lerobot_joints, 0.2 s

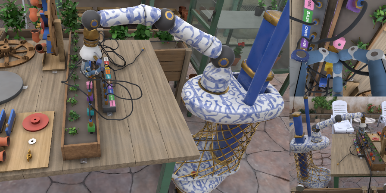R joints 21 60 57 46 -47 87 28, 685 -10 160, 6 0 -100, 98 -20 6, 3, tips 0 -7 130, 9 4 134, -10 5 133. Torso joints 490. Base. Camera 699 933 805, -22 -75 -63, -97 21 9
{"j1.pos": 20.7, "j2.pos": 59.8, "j3.pos": 57.1, "j4.pos": 46.3, "j5.pos": -47.4, "j6.pos": 87.1, "j7.pos": 28.4, "grip.pos": 2, "thumb_x.pos": 0.0, "thumb_y.pos": -6.9, "thumb_z.pos": 129.9, "index_x.pos": 9.4, "index_y.pos": 4.1, "index_z.pos": 133.7, "middle_x.pos": -9.6, "middle_y.pos": 5.2, "middle_z.pos": 132.9, "t1.pos": 490.4, "forward.pos": 0.0, "left.pos": 0.0, "turn_left.pos": 0.0}

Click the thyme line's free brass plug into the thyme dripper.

{"j1.pos": 20.8, "j2.pos": 59.7, "j3.pos": 57.1, "j4.pos": 46.4, "j5.pos": -47.4, "j6.pos": 87.0, "j7.pos": 28.5, "grip.pos": 0, "thumb_x.pos": 0.0, "thumb_y.pos": -2.2, "thumb_z.pos": 127.6, "index_x.pos": -2.5, "index_y.pos": -1.9, "index_z.pos": 124.1, "middle_x.pos": 1.3, "middle_y.pos": -0.9, "middle_z.pos": 124.4, "t1.pos": 490.4, "forward.pos": -0.1, "left.pos": 0.0, "turn_left.pos": 0.0}
